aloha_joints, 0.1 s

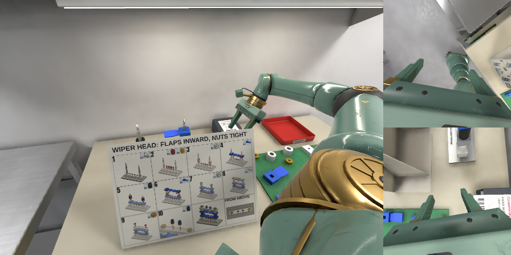R joints 102 95 -109 70 -85 96 -124, 338 -608 153, 22 46 -86, 90 -45 -1, 64. L joints 145 52 -118 98 163 -123 84, 424 303 402, 0 0 -100, 0 -100 0, 110. Torso joints 394. Base. Head -49 35. Camera 105 -66 568, 54 -61 -58, -75 -66 0
[2.529, 0.903, -2.067, 1.714, 2.850, -2.145, 1.464, 1.00, 1.781, 1.664, -1.896, 1.225, -1.486, 1.684, -2.157, 0.59, 0.394, 0.000, 0.000, 0.000, -0.850, 0.619]

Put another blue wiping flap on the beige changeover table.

[2.529, 0.904, -2.067, 1.715, 2.850, -2.145, 1.464, 1.00, 1.793, 1.567, -1.828, 1.226, -1.507, 1.672, -1.984, 0.59, 0.394, 0.000, 0.000, 0.000, -0.848, 0.620]
